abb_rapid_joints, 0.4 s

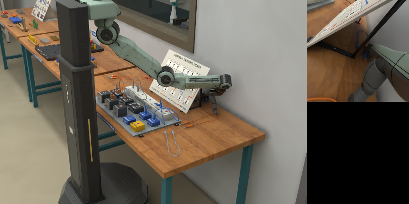R joints 34 46 46 35 -105 -102, 634 -242 0, -5 0 -100, 27 96 -1, 115, tips 19 -44 126, 27 156 126, 5 156 127, -17 156 122. Torso joints 544. Base. Camera -784 -1843 1078, 48 76 -44, 85 -53 1
MoveAbsJ [33.6,45.9,46.4,34.8,-104.6,-101.9], vmax, fine, tool0;
g_MoveTo 115.2;
Set_thumb [19.5,-44.0,125.7];
Set_index [27.4,156.0,125.7];
Set_middle [5.2,156.1,126.6];
Set_ring [-16.5,156.2,122.0];
Set_torso [543.6];
Set_base [0.0,0.0,0.0];

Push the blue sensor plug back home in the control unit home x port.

MoveAbsJ [38.8,43.3,52.7,34.3,-102.0,-99.6], vmax, fine, tool0;
Set_thumb [19.4,-43.7,125.8];
Set_index [27.1,155.5,126.1];
Set_middle [5.1,156.0,127.0];
Set_ring [-16.5,156.2,121.9];
Set_base [0.2,0.0,0.0];
